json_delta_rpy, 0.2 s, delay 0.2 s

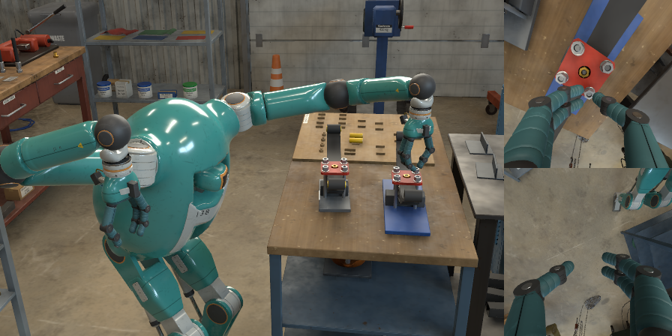R 267 -460 233, 0 0 -100, 0 100 0, 40, tips 0 -29 145, 12 28 146, -12 28 146. L 633 347 156, 0 0 -100, 62 78 0, 12, tips 0 15 145, 12 -14 147, -12 -14 147. Base. Camera 1116 -1247 886, -50 76 -41, 84 54 -4

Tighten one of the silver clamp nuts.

{"left": {"position": {"x": 1.1, "y": -0.6, "z": -6.7}, "rotation": {"roll": -0.1, "pitch": -0.1, "yaw": 0.3}, "grip": 0.11}}
